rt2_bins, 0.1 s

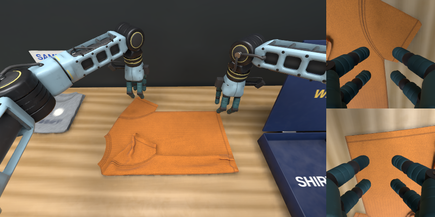R 545 -171 931, 0 0 -100, -100 -1 0, 27, tips 19 -22 131, 19 22 131, -19 22 131, -19 -22 131. L 590 154 930, 0 0 -100, 100 0 0, 28, tips 19 22 131, 19 -22 131, -19 -21 131, -19 22 131. Base. Head 6 49. Camera 134 10 1366, 65 6 -75, 10 -99 0

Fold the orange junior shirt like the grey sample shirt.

0 128 128 128 128 128 128 193 128 128 128 128 128 128 128 128 128 128 128 128 128 128 128 128 128 128 191 128 128 128 128 128 128 128 128 128 128 128 128 140 135 125 128 128
